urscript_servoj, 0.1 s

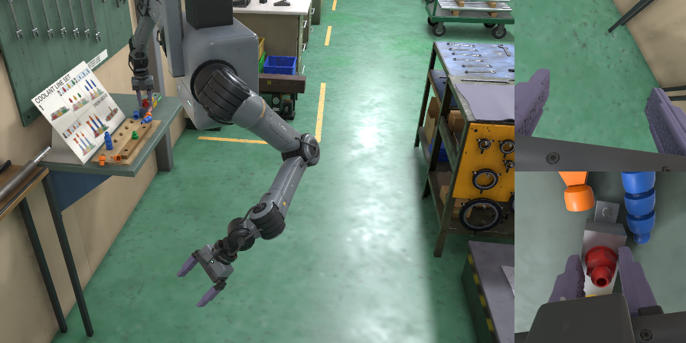R joints -3 102 -74 69 -15 32 6, 108 -804 852, 1 0 -100, 98 -18 1, 36. L joints -49 -11 47 127 -57 -22 -137, 196 379 818, 66 -7 -74, 26 -91 32, 94. Torso joints 457. Base. Camera 367 1333 1791, -30 -79 -53, -93 36 -1
servoj([-0.0501, 1.7838, -1.2901, 1.2085, -0.2591, 0.5630, 0.1016]) # right
rq_move(157) # right
servoj([-0.8563, -0.1993, 0.8274, 2.2190, -1.0020, -0.3861, -2.3903]) # left
rq_move(0) # left
set_torso([0.457])
set_base([0.000, 0.000, 0.0000])

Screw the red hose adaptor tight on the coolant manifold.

servoj([-0.1701, 1.7929, -1.2267, 1.2098, -0.1909, 0.5752, -0.3354]) # right
set_base([0.000, 0.000, 0.0003])
